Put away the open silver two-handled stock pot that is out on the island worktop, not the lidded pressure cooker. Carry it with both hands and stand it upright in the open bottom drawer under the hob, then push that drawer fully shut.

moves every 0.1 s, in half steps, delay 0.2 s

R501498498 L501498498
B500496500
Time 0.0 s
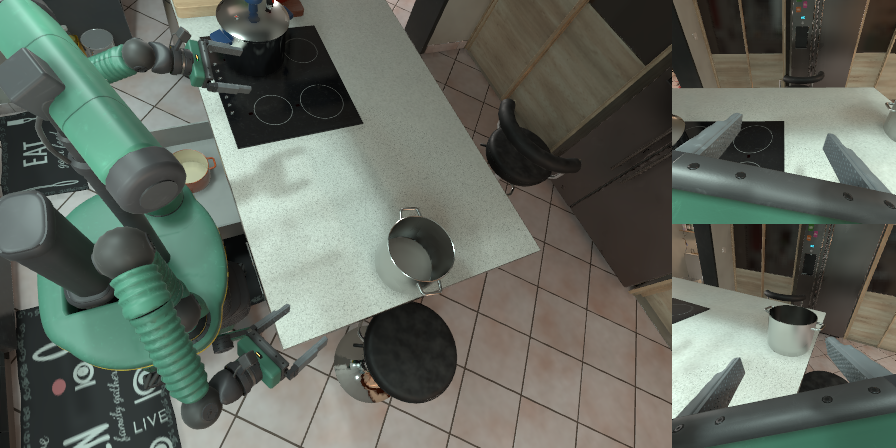C563 R520717290572530563570468436110e435664308 L469699462587534535529522407110e347722434

B498487501
B497474503
R502502485 B496461504
L505490480 B494451505
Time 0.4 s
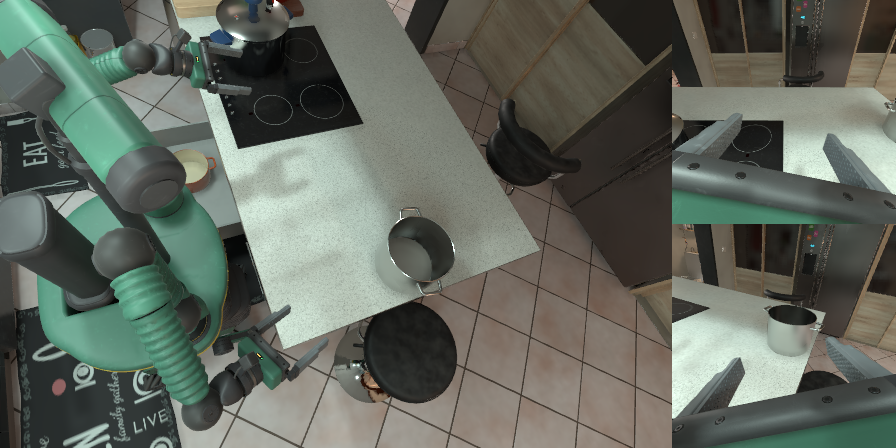C563 R521716287572530563570467436110e436664302 L469700459587534535529521407110e348722428

B493445506
B493441506
B493440506
B494443506
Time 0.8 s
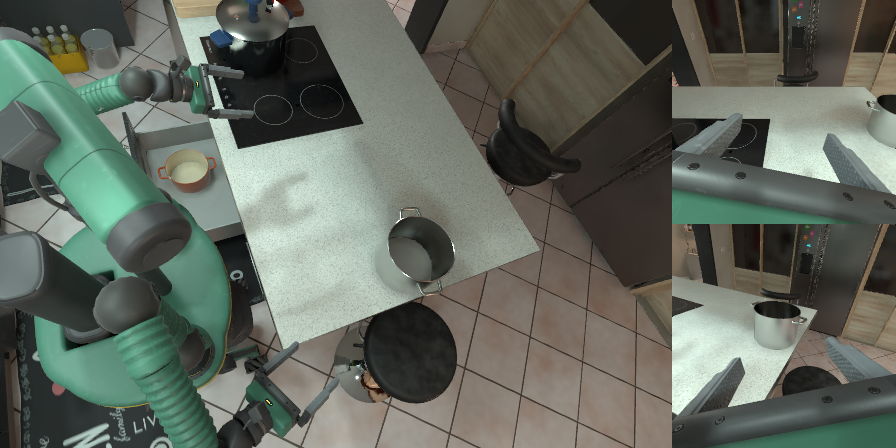C563 R529717262571530564571468437110e443664278 L473699433587534537531522408110e352721403

B494448505
B495455504
B496465503
B497477503
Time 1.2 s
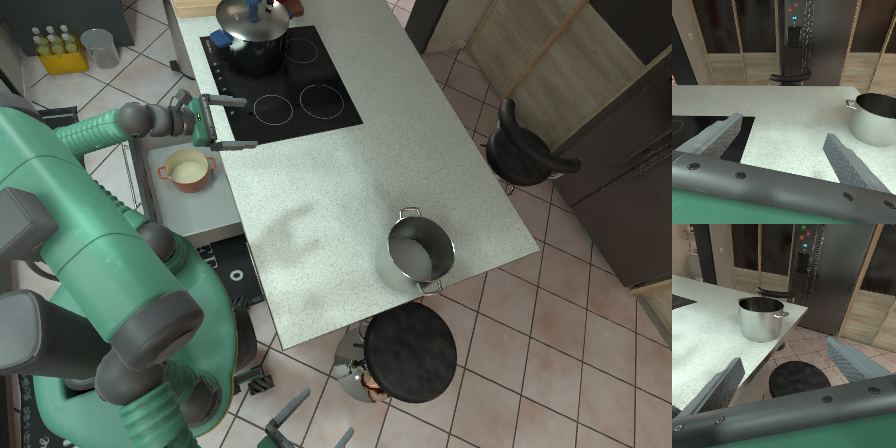C563 R536717241569530565572468438110e449664257 L478699411586534538533522408110e357722379

B499490501
hold
hold
hold
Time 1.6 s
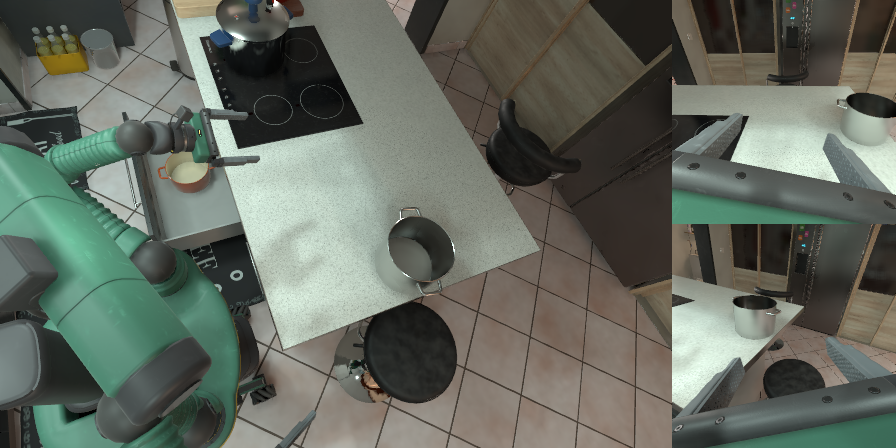C563 R537717235569530566572468439110e450665252 L479699405586534539533522408110e358723373

hold
hold
hold
hold
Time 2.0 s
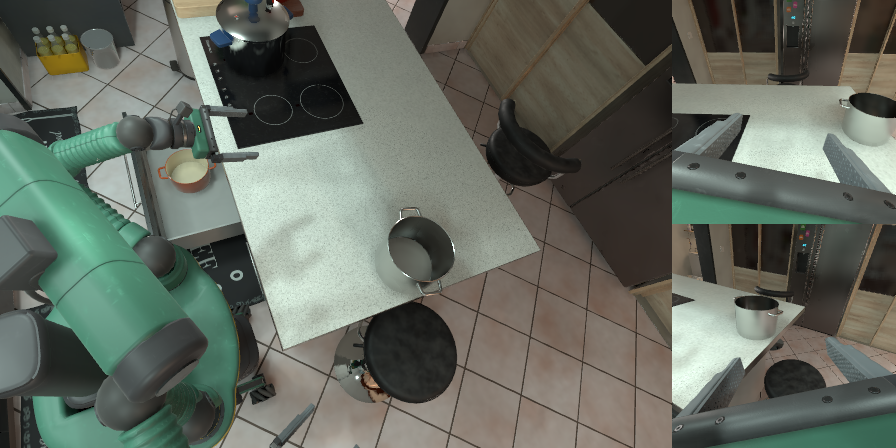C563 R537717237569530566572468439110e451664251 L478699406586534539533522408110e358722373

hold
hold
R520512503506500500465 L526500511496508501465e525502536
R541526505513498502500 L555502524493518504500e553496568
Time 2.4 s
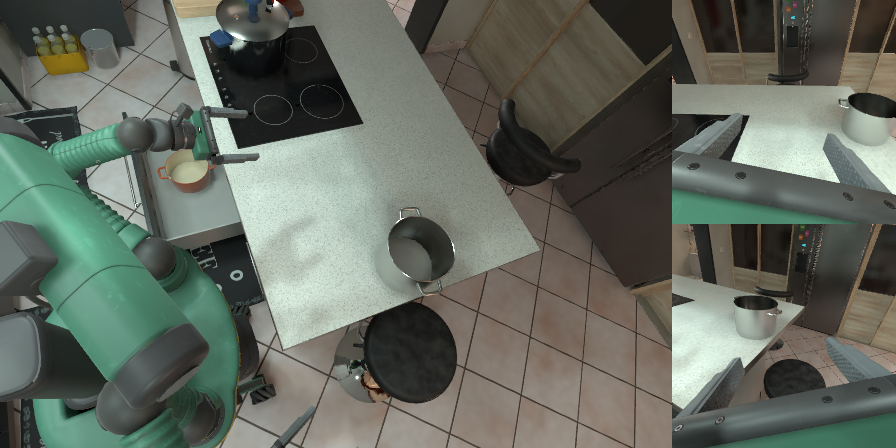C563 R537717236569530566572468439110e451664251 L478699406586534539533522408110e358722373

R564538513518498505500 L581506535490526507500
R577544521521500508500 L595510539486530508500
R584544530524502510500 L601514531486530510500
R584540538524504512500 L602518522488526510500
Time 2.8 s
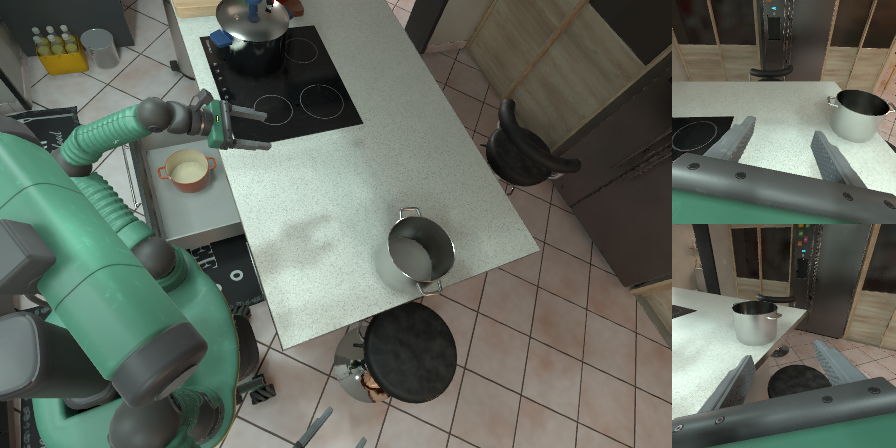C563 R549724240567524570574479436075e461663239 L493701413589540520515515402075e373721390

R582534545521508515500 L598522509488522510500
R577526550519512515500 L593524496490516509500
R570516555516514518500 L585526486494510508500
R564510561512516519500 L580528475496506507500
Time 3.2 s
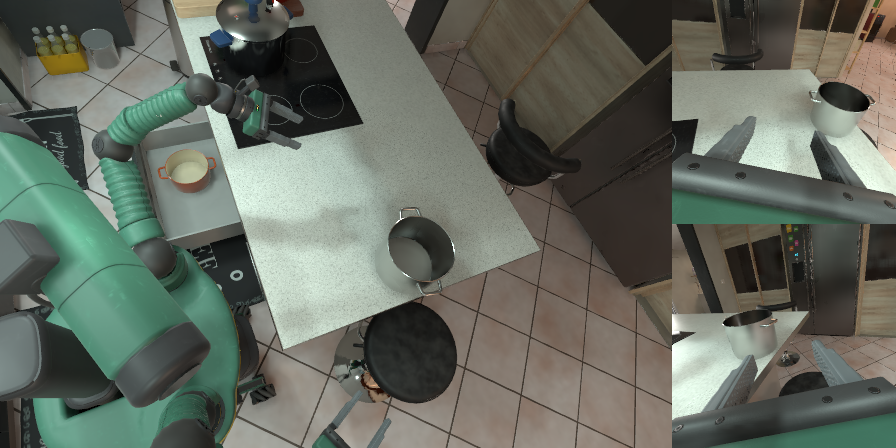C563 R567732250568519571572497431075e473665232 L515706416588548500496506400075e394719402

R558504564510516520500 L575530466496502507500
R554500570508518521500 L573532458496498507500
R548496573504520520500 L571534450498494507500
R543494577500522521500 L570534446500492508500
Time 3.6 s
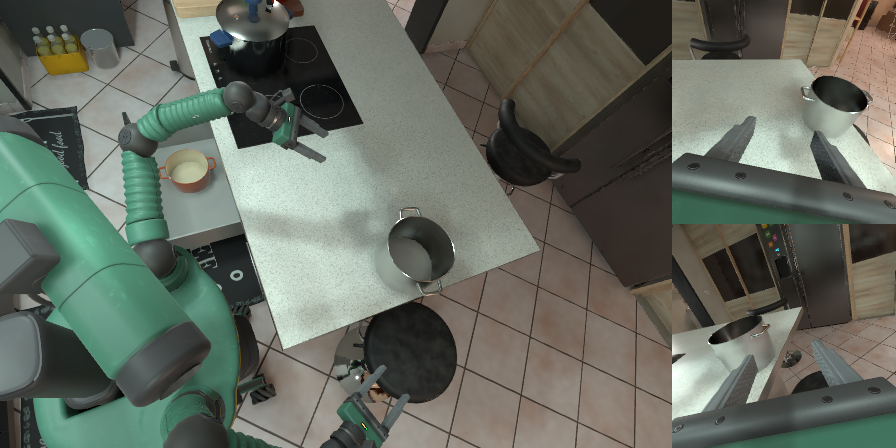C563 R580734264572525565564513424075e475665235 L533713410584554495493502400075e408715405

R538490579498522521500 L567534445500490506500
R535490577495520520500 L568534447500490506500
R531492576493520519500 L566534449502490506500
R529494577491520519500 L567532451502488506500
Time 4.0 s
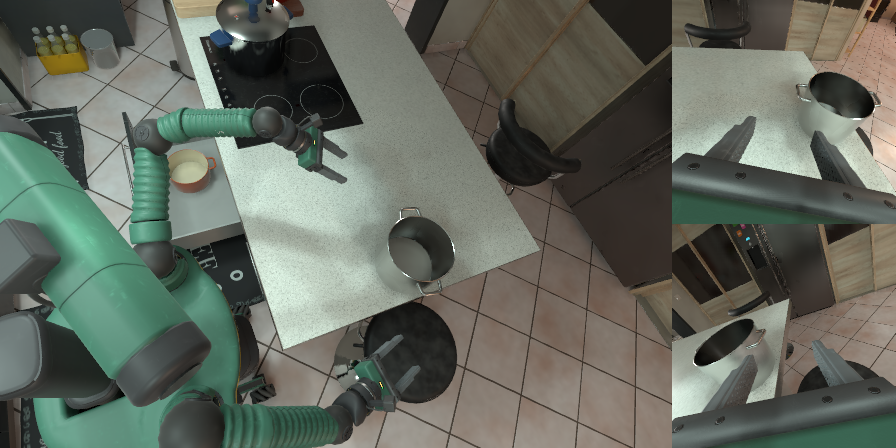C563 R589734282576537553549521416075e473664240 L548722399581559500499501400075e419707403

R526494576490520517500 L568530453500488506500
R524494574488520516500 L569528457499490504500
R521496573486518515500 L569528465499490504500
R521498573486518515500 L573526470499490504500
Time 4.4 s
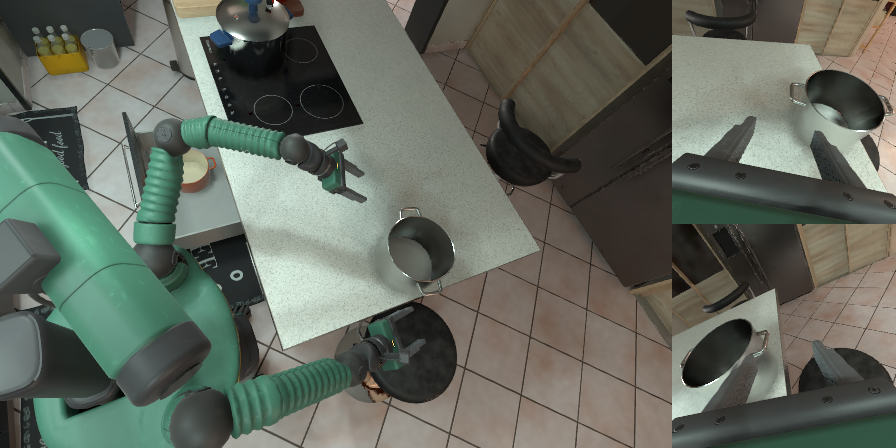C563 R596734299577551539534520408075e479666243 L563729390578562506507501400075e434700398

R519504572483516513500e576528524 L576524476499492504500
R516508570482514511500 L580522481499494504500
R516510562482514509500 L576520490499494504500
R512512555483512507500 L570516496499496504500
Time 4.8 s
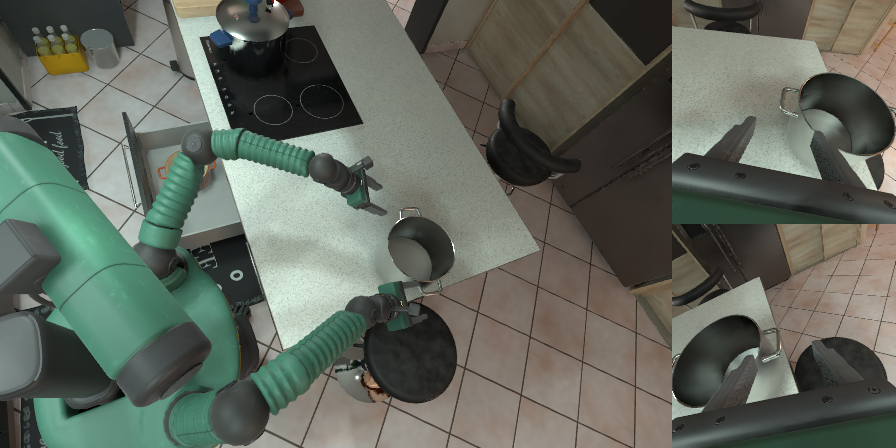C563 R600736315574563523521511403075e494671248 L580735385575566510512500401075e453701392

R508512541485508504500 L554510501
R506508527488506503500 L540506503501500502500
R501502512 L520500503
hold
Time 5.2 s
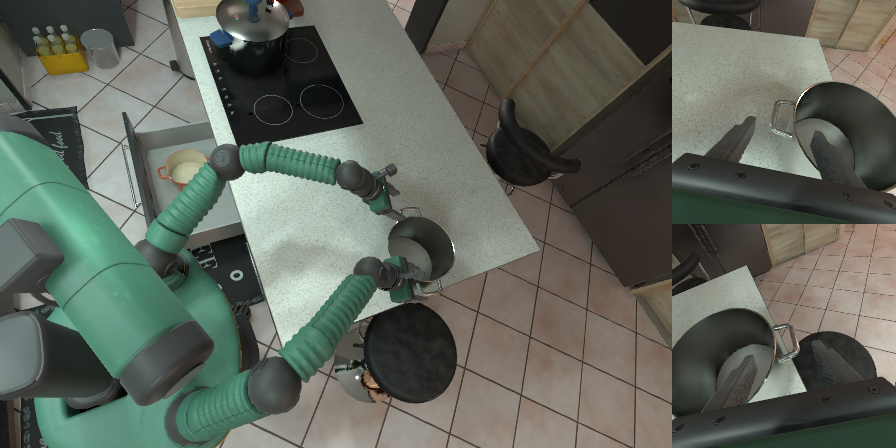C563 R602739325572568510514500401075e504679258 L593739386572568510514500401075e467706386

R495496497 L497494497499500498500
hold
R499498498 L499498498
R508506498500498500500 L506506498500498500500
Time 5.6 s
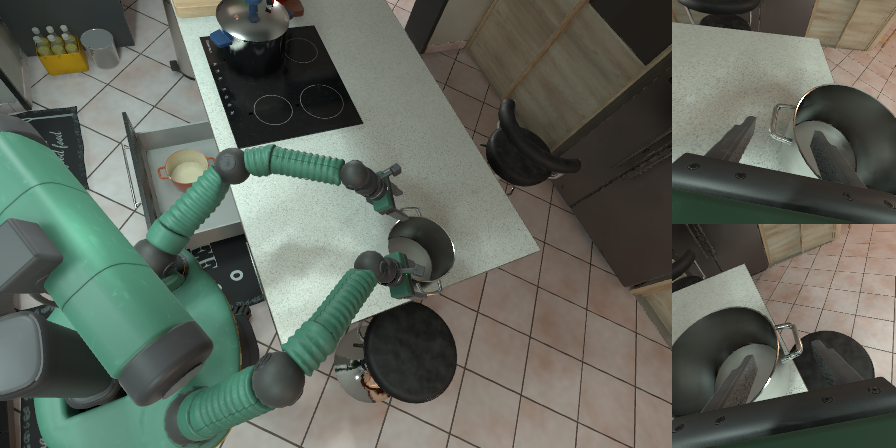C563 R602739325572568510513500401075e504679258 L594739386572568510513500401075e468706386

R516516499 L512516499
R527528500499498498500 L520528498500498500500
R535538500499496498500 L527538500500496500500
R540540501502496499500 L532542501
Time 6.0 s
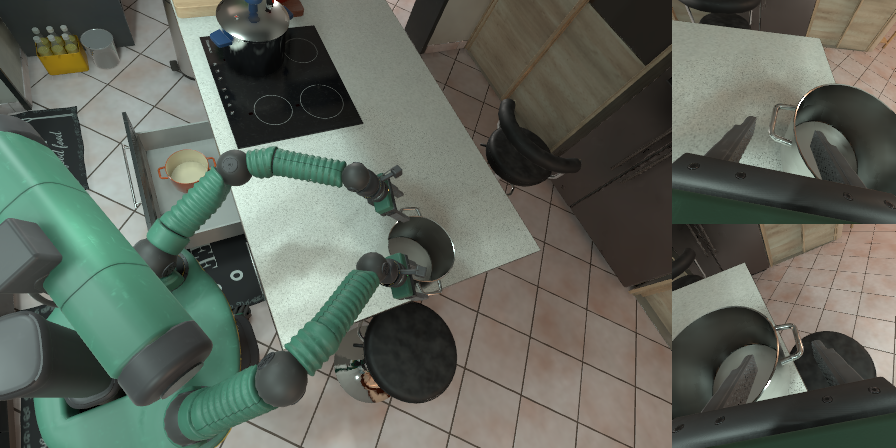C563 R606743326572568510515500401075e507682259 L597743386572568511515500401075e470708385

R540540501502496499500 L534540501501496498500
R534534503 L530534502
R528528502 L525526501
R521518502 L519518501500500500500
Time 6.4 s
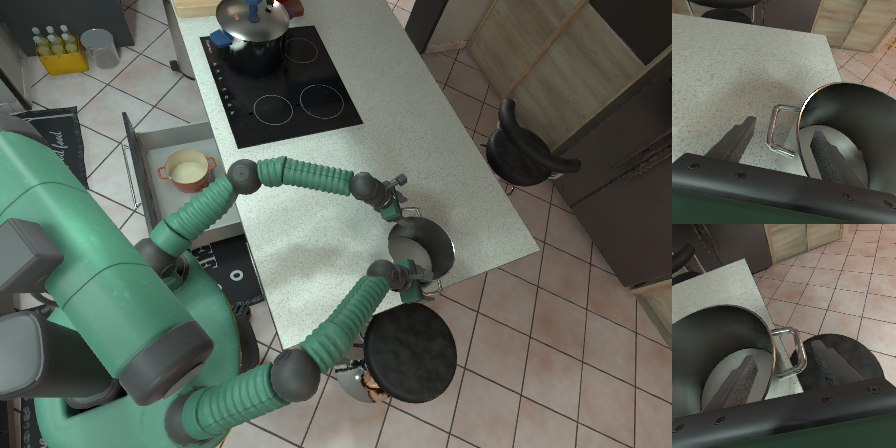C563 R615752327572568512517500401075e513688261 L604752387572568512517500401075e477714382

R513510500 L513512500
R504504499 L504504501
R499498498
hold
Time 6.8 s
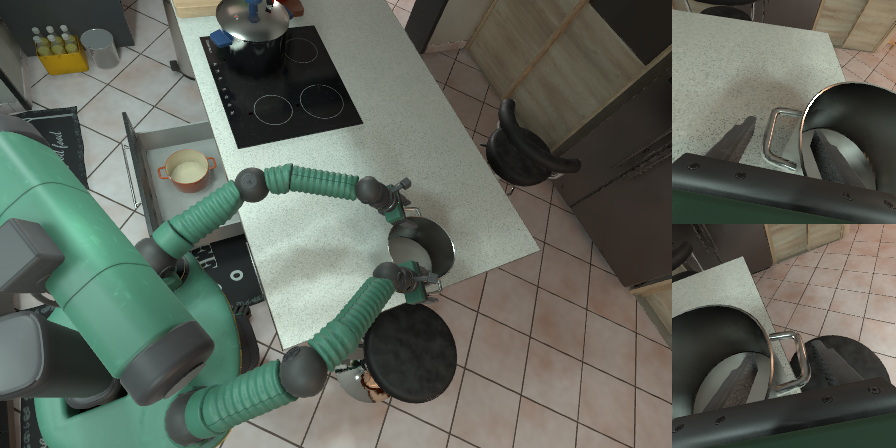C563 R618756327572568512517500401075e516692263 L608756387572568512517500401075e480717379

L498496499
hold
hold
hold
R497496497 L497494497
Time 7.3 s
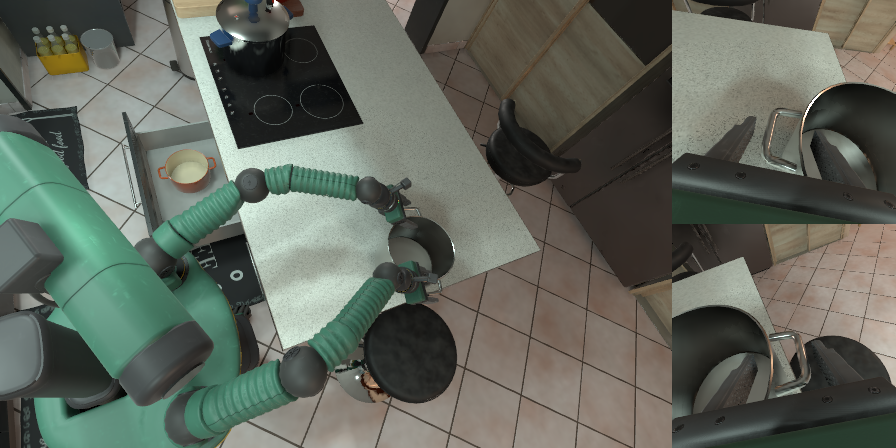C563 R618756327572568513517500401075e516692263 L608756387572568512517500401075e480717379

R494494495 L494492495
hold
hold
R499496498
hold
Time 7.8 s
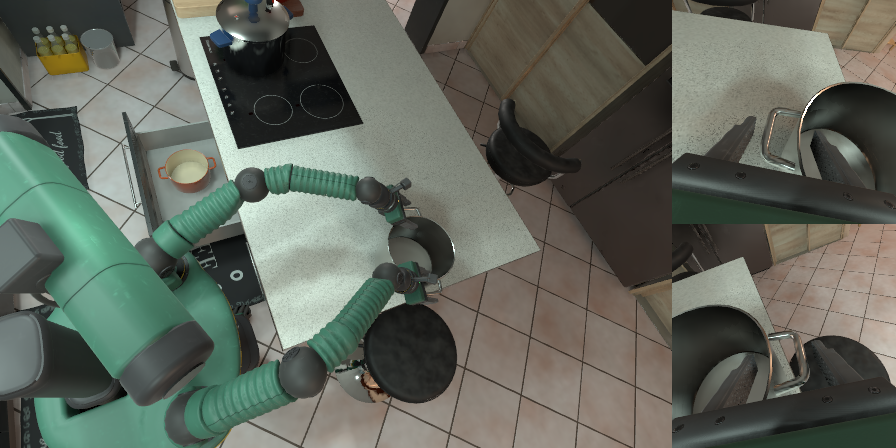C563 R618755327572568513517500401075e516691262 L607755387572568512517500401075e480717379

R498496499500500500460 L499496498500500500460
R498496499500500500460 L498496499500500500460
R498496499500500500460 L497496497500500500460
R498498499500500500460 L496498499500500500460
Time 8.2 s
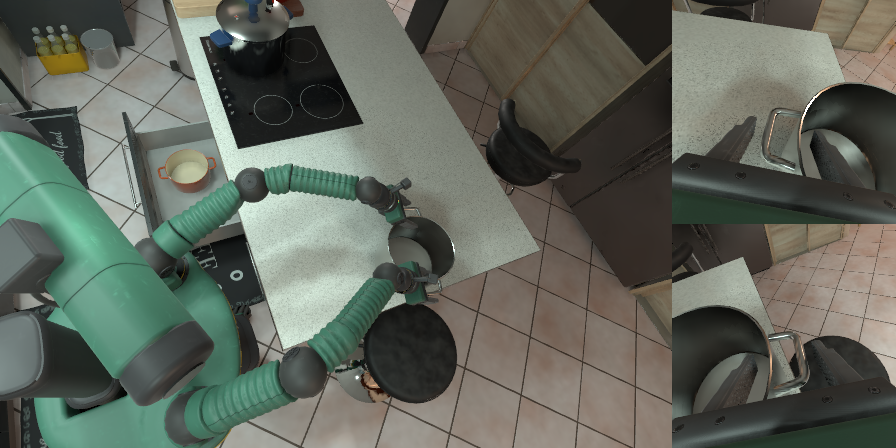C563 R618755327572568512517500401064e516691262 L608755387572568512517500401060e480717379

R498498499500498500490 L498498499500500500490
R498498499500498500490 L498498499500500500490
R498498499500498500490 L498498499499500498490
hold
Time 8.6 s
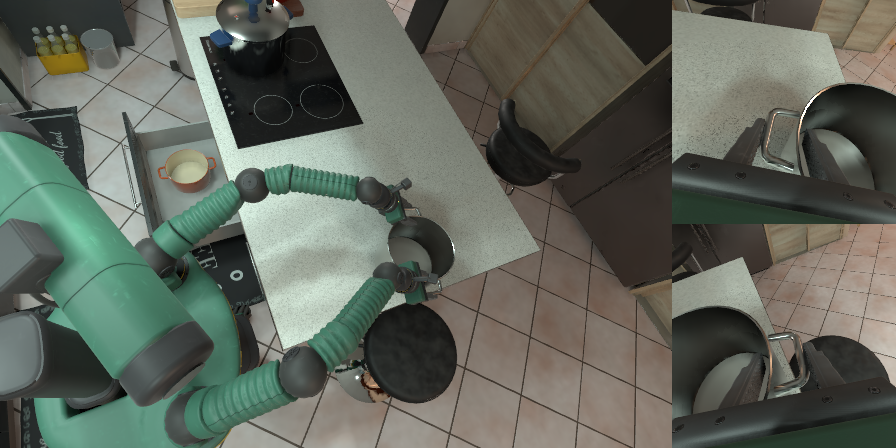C563 R618755327572568512517500401053e516692262 L608755387572568513518500402052e480717379

R498494499 L498494499500502500500
R498486499 L498486499
R498472499 L495472497
R493454498501498498500 L491454496
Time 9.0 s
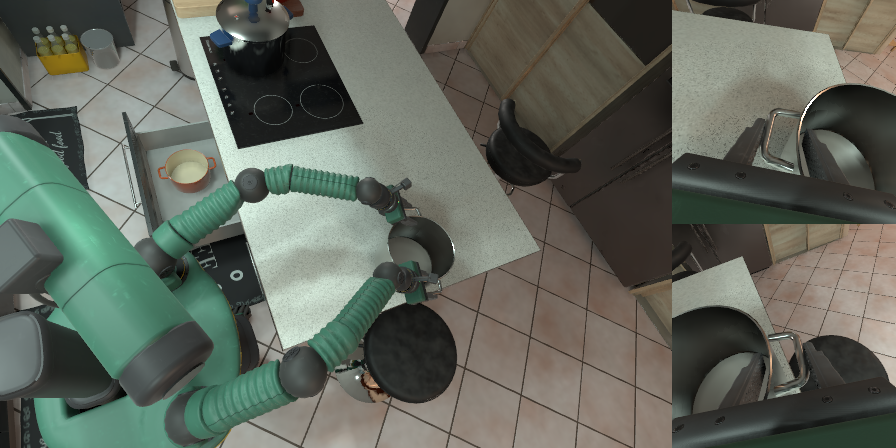C563 R618755327572569512517500401053e516692262 L608755387572568513518500402052e480717379

R482444497 L482444495
R463450496501498498500 L467448495499506498500
R446458499502500499500 L453456497
R427470500 L437470500498508499500
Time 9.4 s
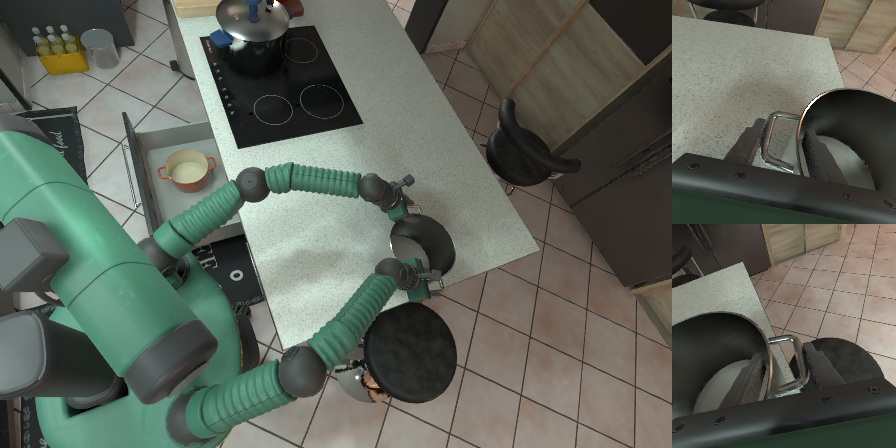C563 R616747327573568511515499401052e513688262 L606747387572568514519500402052e478712379

R413480500502500501500 L423480500498510499500
R406486498502502501500 L416486497498510501500
R403490497501502502500 L413488496498510501500
R403492497501502502500 L416488497498510501500
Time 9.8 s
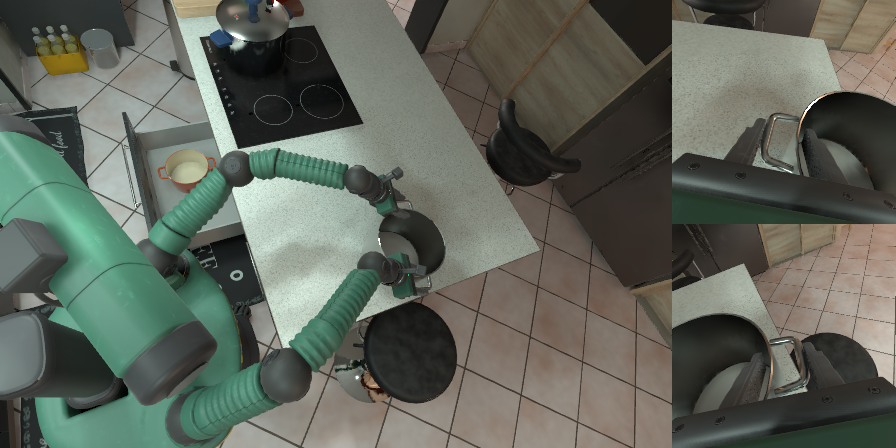C563 R601743327573568509512500401052e502678260 L593743387573568511515500401051e463705389

R406492498502502501500 L418488497498510501500
R406490498502502501500 L418490497498510501500
R407490496501502502500 L420490496498508501500
R412490497501502502500 L424490495498508501500
